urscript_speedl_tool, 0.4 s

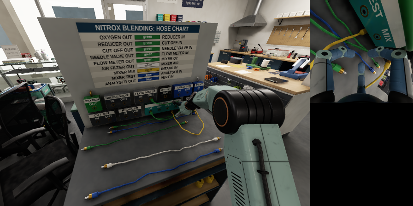R 191 497 679, -14 77 62, 76 -32 57, 33, tips 0 -25 132, 22 12 133, -21 12 132. Base. Head -17 32. Camera 562, 0 53 85, 100 0 0

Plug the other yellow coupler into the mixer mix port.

speedl(in_tool([-0.002, -0.002, -0.059, 0.00, 0.00, 0.00]), a=5)
rq_move(187)
set_thumb([0.000, 0.000, 0.000])
set_index([0.004, 0.001, 0.003])
set_middle([0.000, 0.000, 0.000])
set_base([0.000, 0.000, 0.000])
set_head([0.00, 0.00])
